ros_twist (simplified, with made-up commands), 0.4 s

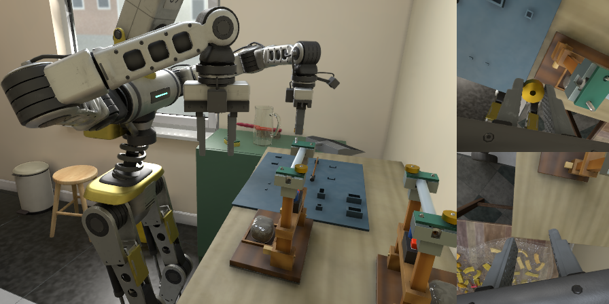R 401 -331 333, 1 0 -100, 94 35 1, 41. L 519 54 279, 0 0 -100, 13 -99 0, 25. Base. Camera 583 -865 532, -27 90 -34, 96 29 2

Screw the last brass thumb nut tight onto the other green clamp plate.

right_twist: {linear: {x: 0.000, y: 0.000, z: 0.000}, angular: {x: 0.00, y: 0.00, z: 0.00}}
right_gripper: {position: 0.041}
left_twist: {linear: {x: 0.002, y: -0.143, z: 0.098}, angular: {x: 0.00, y: -0.01, z: 0.63}}
left_gripper: {position: 0.000}
cmd_vel: {linear: {x: 0.000, y: 0.000}, angular: {z: 0.000}}
